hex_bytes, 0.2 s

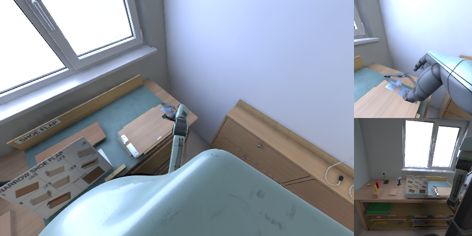R -16 721 548, -40 76 51, 60 -21 78, 51, tips 19 10 149, 19 106 150, 8 52 90, -13 48 80. Base. Head -52 55. Camera 933, 0 82 57, 100 0 0

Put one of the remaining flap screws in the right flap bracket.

8B960B80685F6C6698AF680D86C7498017A377E800800800800800800800800800800800
